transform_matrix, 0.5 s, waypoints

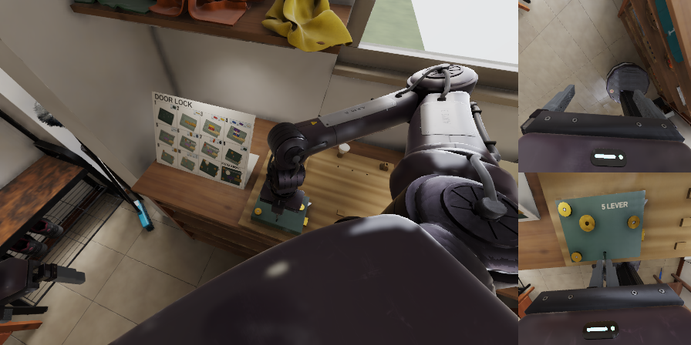R 296 -213 129, 0 0 -100, -77 -64 0, 5. L 333 311 264, 0 0 -100, 0 -100 0, 110. Base. Head -30 56. Camera 116 -36 697, 49 -28 -83, -50 -86 0
right matrix: 0.642 -0.767 0.002 0.296 -0.767 -0.642 -0.002 -0.213 0.003 0.000 -1.000 0.129; gripper: 0.005
left matrix: 1.000 0.000 -0.002 0.333 0.000 -1.000 -0.001 0.311 -0.002 0.001 -1.000 0.264; gripper: 0.110
base: 0.000 0.000 0.000
head: -0.527 0.969

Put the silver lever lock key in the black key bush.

right matrix: 0.649 -0.761 0.001 0.295 -0.761 -0.649 -0.003 -0.213 0.003 0.001 -1.000 0.122; gripper: 0.000
head: -0.525 0.969
